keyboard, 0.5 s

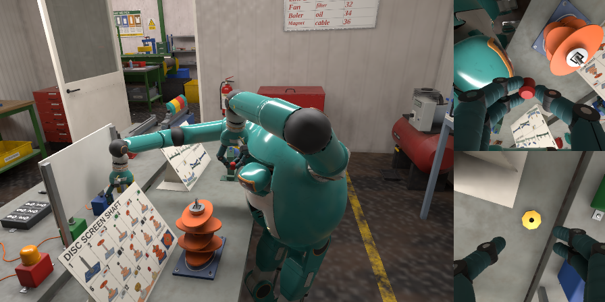R -449 650 1052, -7 99 -8, -98 -8 -16, 59, tips 0 -39 145, 12 37 147, -12 38 146. L 2 422 910, -9 96 28, -95 0 -31, 11, tips 0 14 145, 12 -15 146, -12 -13 146. Base. Camera 1580, -1 38 92, 100 4 0

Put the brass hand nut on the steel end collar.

R> a15 f83 s3 i4 q6 l4 L> x11
